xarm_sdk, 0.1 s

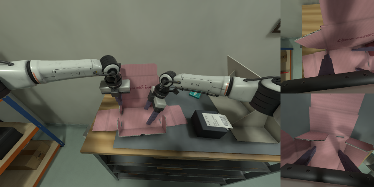R 512 -44 27, -2 30 -95, -100 -9 0, 95. L 545 112 95, 22 1 -97, 6 -100 0, 0. Base. Head 0 42. Camera 149 0 519, 75 0 -67, 0 -100 0
right.set_servo_cartesian([511.9, -44.0, 26.6, -179.9, 17.3, -84.9])
right.set_gripper_position(629)
left.set_servo_cartesian([545.4, 112.5, 95.1, 179.9, -12.9, 3.5])
left.set_gripper_position(0)
base.move(0.0, 0.0, 0.0)
head.move(0.0, 42.1)

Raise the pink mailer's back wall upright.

right.set_servo_cartesian([509.7, -44.9, 10.6, -180.1, 17.0, -85.0])
right.set_gripper_position(633)
left.set_servo_cartesian([549.4, 115.5, 80.6, 180.0, -12.2, 3.6])
base.move(0.1, 0.1, 0.0)
